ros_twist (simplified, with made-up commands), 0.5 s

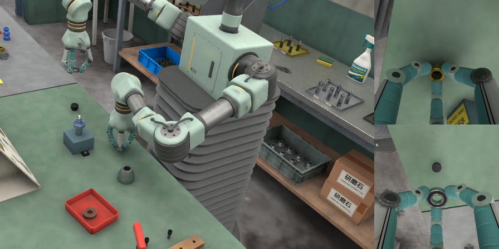R 442 -296 177, 0 0 -100, 81 -58 0, 26, tips 0 -20 146, 19 11 146, -18 10 146. L 389 -7 17, 0 0 -100, 50 87 0, 18, tips 0 17 146, 14 -8 146, -15 -9 146. Base. Camera 942 969 874, -54 -64 -54, -82 55 18

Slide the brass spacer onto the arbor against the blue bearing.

right_twist: {linear: {x: 0.000, y: 0.000, z: 0.000}, angular: {x: 0.00, y: 0.00, z: 0.00}}
right_gripper: {position: 0.011}
right_thumb: {thumb_x: 0.000, thumb_y: 0.000, thumb_z: 0.000}
right_index: {index_x: 0.000, index_y: 0.000, index_z: 0.000}
right_middle: {middle_x: 0.000, middle_y: 0.000, middle_z: 0.000}
left_twist: {linear: {x: 0.019, y: -0.010, z: 0.134}, angular: {x: 0.00, y: 0.00, z: 0.00}}
left_gripper: {position: 0.004}
left_thumb: {thumb_x: 0.000, thumb_y: 0.000, thumb_z: 0.000}
left_index: {index_x: 0.000, index_y: 0.000, index_z: 0.000}
left_middle: {middle_x: 0.000, middle_y: 0.000, middle_z: 0.000}
cmd_vel: {linear: {x: 0.000, y: 0.000}, angular: {z: 0.000}}
